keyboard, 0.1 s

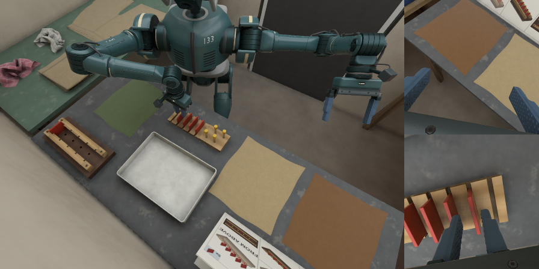R -123 703 512, 1 100 0, -81 1 58, 27. L 427 526 346, -8 74 -67, -99 0 12, 110. Base. Camera 1576, -3 87 49, 100 4 0

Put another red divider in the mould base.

R> f3
